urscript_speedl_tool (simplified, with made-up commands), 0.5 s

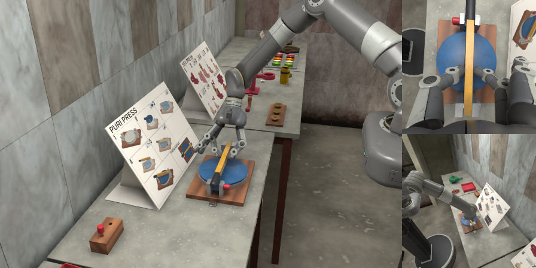R 77 688 1171, -19 86 -46, -96 -6 27, 17, tips 0 -21 175, 30 104 173, 0 19 177, -30 96 176. Base. Camera 784, -1 46 89, 100 1 0

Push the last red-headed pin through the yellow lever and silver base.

speedl(in_tool([0.078, 0.028, -0.026, 0.03, -0.04, -0.06]), a=5)
rq_move(203)
set_thumb([0.000, -0.014, 0.002])
set_index([0.000, 0.034, -0.028])
set_middle([0.000, 0.014, 0.002])
set_ring([0.000, 0.046, -0.028])
set_base([0.000, 0.000, 0.000])
